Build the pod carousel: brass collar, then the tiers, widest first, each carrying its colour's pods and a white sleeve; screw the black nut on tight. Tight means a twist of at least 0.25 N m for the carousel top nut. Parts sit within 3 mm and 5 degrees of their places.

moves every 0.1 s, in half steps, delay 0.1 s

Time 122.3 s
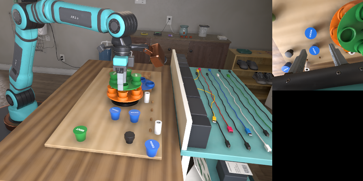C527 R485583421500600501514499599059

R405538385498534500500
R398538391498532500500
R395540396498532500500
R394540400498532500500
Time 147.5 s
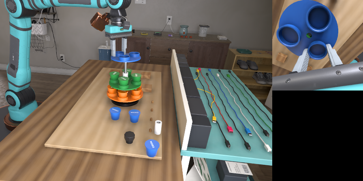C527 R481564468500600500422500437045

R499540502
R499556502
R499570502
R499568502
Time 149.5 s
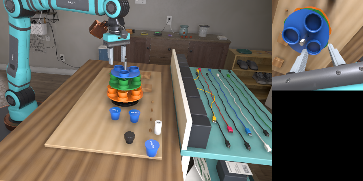C527 R478568460500600501421500439057

R466490374500512500500
R481518369498512500500
R498542371498514500500
R517564381498512500500
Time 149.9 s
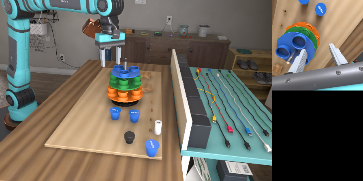C527 R475569441500600501417500444059

R528582393498512500500
R532598408498512500500
R527612424500512500500
R520616444
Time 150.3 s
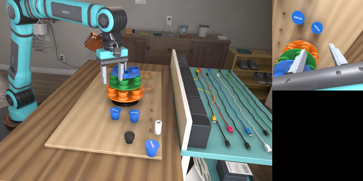C527 R479583426499600500414500449059

R514610464
R507590480
R502566491498500499500
R499540496
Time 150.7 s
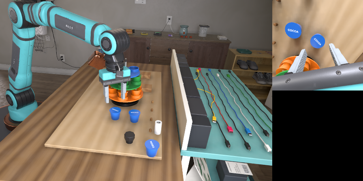C527 R481598421500600501413500451059

hold
hold
hold
hold
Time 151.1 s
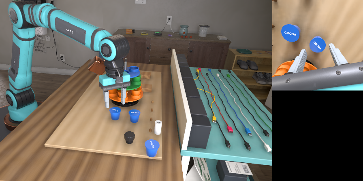C527 R481601421500600500413500451059

hold
R499510502
R500524500
R500538500
R500544500
R498538500
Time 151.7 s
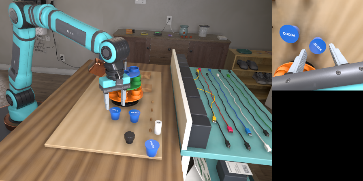C527 R481605421500600500413500451059

R499526502500500500497
R499514502
R499506502500500500497
hold
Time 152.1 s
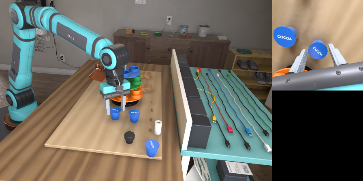C527 R481609421500600500413500451053

R499500502500500500497
hold
R499498502500500500497
hold
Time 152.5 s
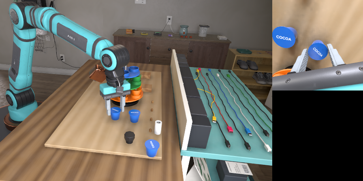C527 R481610421500600500413500451047

R496496501500500500497
hold
hold
hold
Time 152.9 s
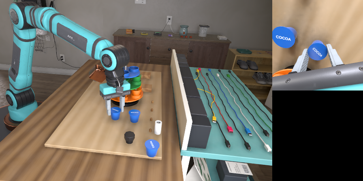C527 R481610421500600500413500451047

R496496501
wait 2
R498480500
R499462502
R499432502500502500500
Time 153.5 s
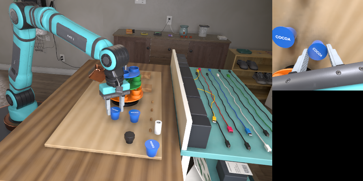C527 R481608421500600500413500451047

R499406506
R501382512500506500500
R503368522500510500500
R506362535500512498500
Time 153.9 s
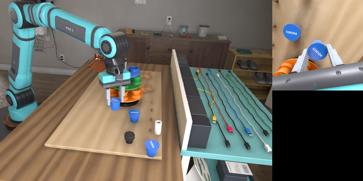C527 R481594422500600500412500453047

R509362547500514498500
R513368563500514498500
R516376576500514500500
R522392591500514500500
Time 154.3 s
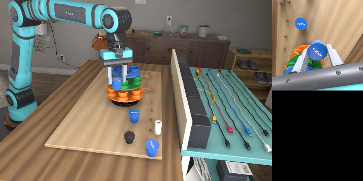C527 R483574430500600500409500459047

R523412604500514500500
R524446607500512500500
R522476600500510500500
R516504576
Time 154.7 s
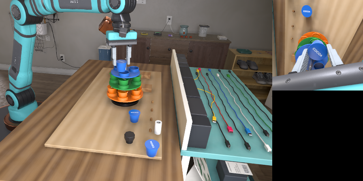C527 R487564445500600500406500466047

R510520551
R504520526
hold
hold
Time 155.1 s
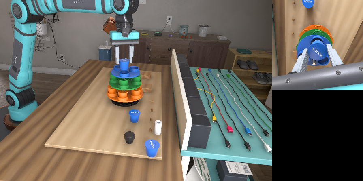C527 R488567450500600500406500467047

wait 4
R499498504
hold
hold
R499506504
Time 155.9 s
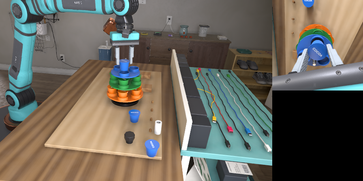C527 R488567451500600500406500467047

R499514504
R499524504
R499530504
R499528502
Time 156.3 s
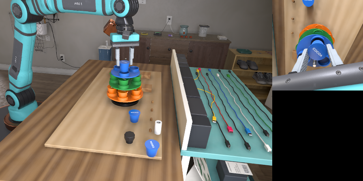C527 R488569451500600500406500467047

R499522502500500498507
hold
hold
hold
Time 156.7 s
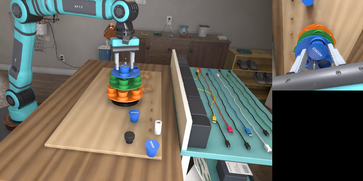C527 R488573451500600500406500467054

hold
hold
R500482500
R501470496
R507468478498506500500
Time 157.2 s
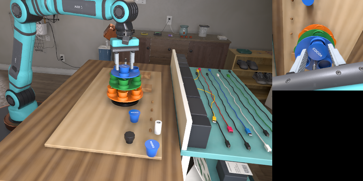C527 R489572451501600500406501467054

R513478460500514500500
R519494442500526500500
R522510435500536500500
R523518431500544500500
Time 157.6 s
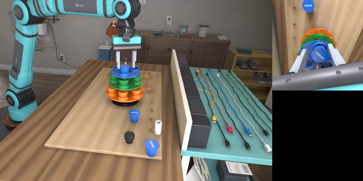C527 R491570444500600500403500477054

R521526431500550500500
R523530433500552500500
R522536435498552500505
R522540437498552500500
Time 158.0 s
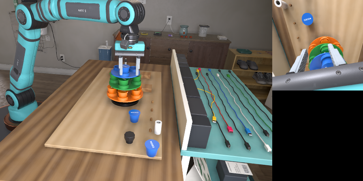C527 R495575434500600500400500503054

R521544440498552500500
R520548444500552498500
R517556449500550498500
R514562456500550498500
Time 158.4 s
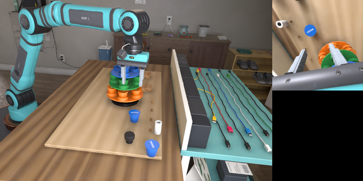C527 R499582425500600500404500529059

R510566463500550500500
R510574471500548500500
R507576476500542500500
R504570483500530500500
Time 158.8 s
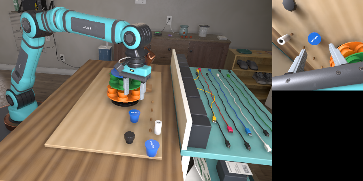C527 R500593419500600500415500552059

R502558489
R501538496
hold
hold
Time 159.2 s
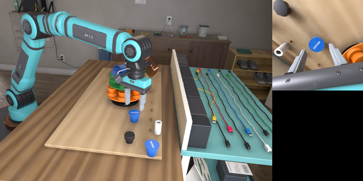C527 R501601418499600500419499559059

hold
hold
R498510499498500499500
R499524496
R499538496
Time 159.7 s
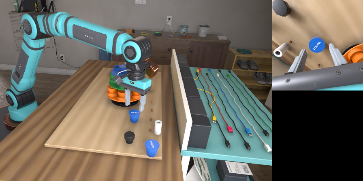C527 R501602418500600500419500559059

R500544498
R498536500
R499524502500498500497
R497514503500498500496
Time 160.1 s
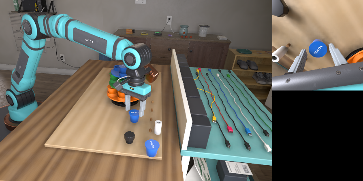C527 R501608417500600499419500559059

R499506502500498500497
hold
R499498502500500498497
hold
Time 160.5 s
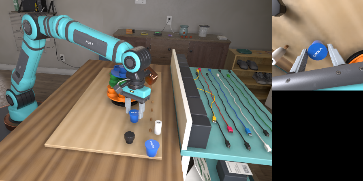C527 R501610417500600500418500558050

R499496502500500498497
hold
R498498500500500500497
hold
hold
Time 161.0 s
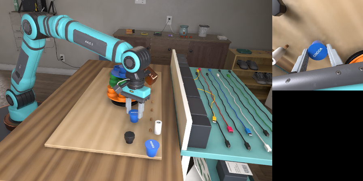C527 R501610417501600499418501558047

hold
R499478502
R499456506
R504424516500502500500
R509396531500506500500
R516380552500508500500
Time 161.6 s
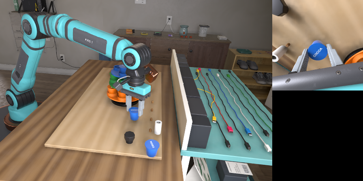C527 R501604418500600500419501558047

R523370569500510500500
R527370586500512500500
R527374596500514500500
R522382608500514500500
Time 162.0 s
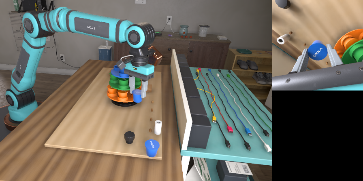C527 R505585428500600500422501562047

R511390617500514500500
R493404627500512500500
R474420632500512500500
R460444633500510500500
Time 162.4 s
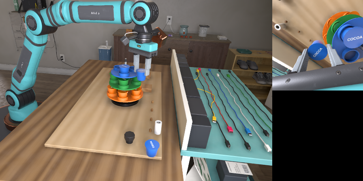C527 R506570445500600499427501568047

R451464623500508500500
R459490596500506500500
R470510565
R482516535
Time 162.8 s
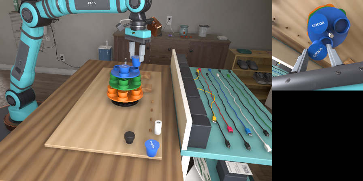C527 R500565462500600499430501571047

hold
hold
R497498505
hold
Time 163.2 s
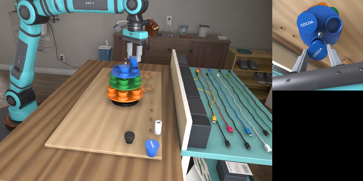C527 R498567465500600499430501571047

hold
R499504504
R499514506502500500500
R499524506
R499528504
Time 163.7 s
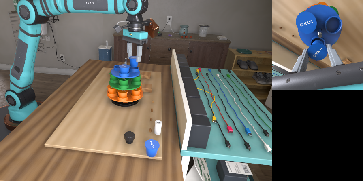C527 R499568465500600500430500571047

R499526502
R499520502500500500507
R499512502
hold
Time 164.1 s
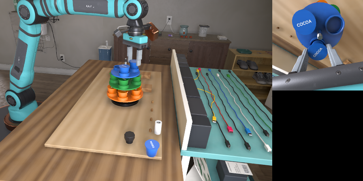C527 R499572465500600500430500571054

hold
hold
hold
R497480503
R498460500
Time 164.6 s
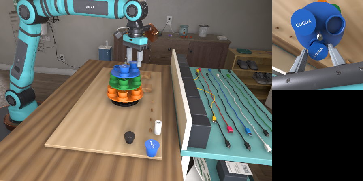C527 R499573465500600500430500571054

R501436496
R509426486500502498500
R524442461501504498500
R540466435503508495505
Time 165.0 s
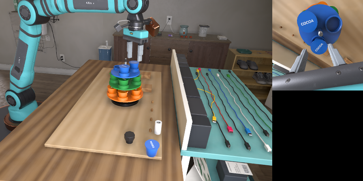C527 R500563464501600500430500572054

R552500407506512492500
R557526388508516490500
R553542376509518487500
R545550368509520487500
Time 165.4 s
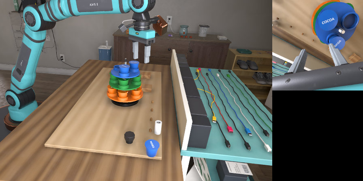C527 R508565449505600504436500577059

R533552363509520486500
R524554359509522486500
R515554357509522486500
R509554356509522486500
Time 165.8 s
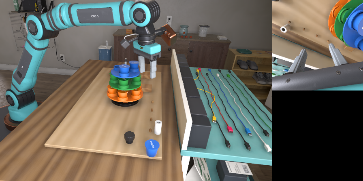C527 R514573428512599508444500583059

R507554356509522486500
R505552357506522484500
R504554355506522484500
R503554357506520484500
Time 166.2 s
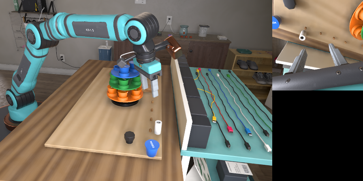C527 R515582406521597511454499589059

R503554357506520484500
R503558359505520485500
R503560368503518487500
R502562380502514489500
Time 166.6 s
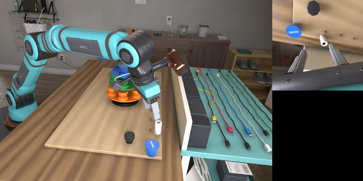C527 R516591385529595512464500593059

R501556409
R498548441
R499530469
R497514488
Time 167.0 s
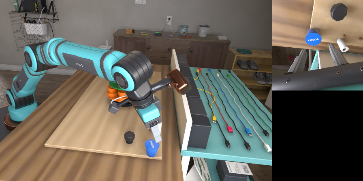C527 R517599373532594512467500594059

hold
hold
hold
hold
R498512500
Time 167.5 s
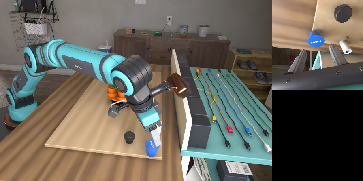C527 R517600372532594511467500594059

R500528500
R500544500
R500548500
R498540500
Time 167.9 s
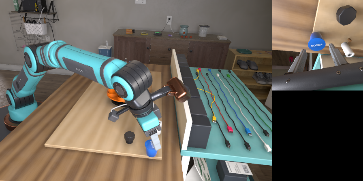C527 R517606372532594511467500594059

R497526503500500500497
R497514503
R499506502500500500497
hold
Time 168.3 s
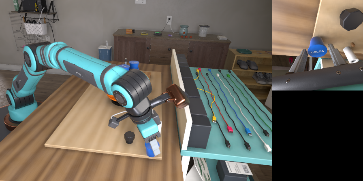C527 R517610372532594511467500594053

R499498502500500500497
hold
R497496503500500500497
hold
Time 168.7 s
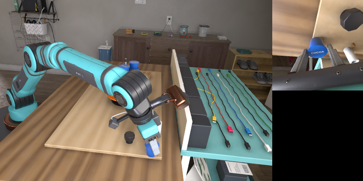C527 R517610372532594512467500594047

R498496500500500498497
hold
hold
hold
R497480505
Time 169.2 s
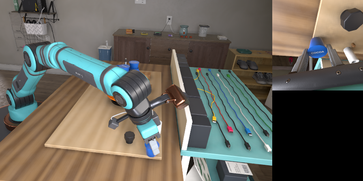C527 R517610372533594512467500594047

R495462512
R485440530
R472424554
R459414580500502500500
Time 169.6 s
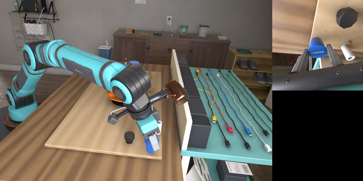C527 R516604375533594511467500594047

R449410598
R446412610500504500500
R441416615
R440418617500504500500
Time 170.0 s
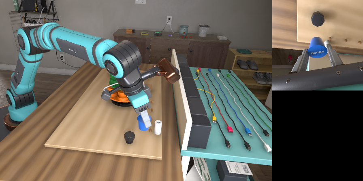C527 R508591390533594511468500595047

R438420620500504500500
R440418621
R440420621500504500500
R438420620
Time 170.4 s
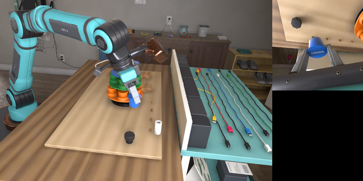C527 R499579407533594510470500595047

R439420622500504502500
R439420622
R440420621500504502500
R443424625500504500500
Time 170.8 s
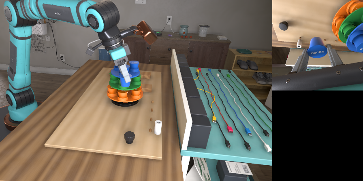C527 R490568424533594509472500596047

R446428628
R452436633500504500500
R461446639
R476466641500504500500
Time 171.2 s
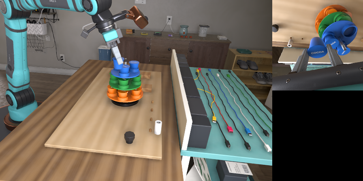C527 R483558444533594508474500597047

R491490642
R499522626
R503546600
R503556565
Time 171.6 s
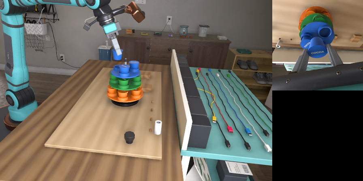C527 R482559463533594508475501597047

R503552538
R500534518
hold
hold
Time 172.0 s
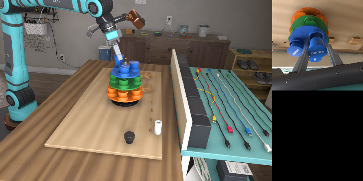C527 R482566467533594508475500597047

R497500503
hold
hold
R499506502
R499514502
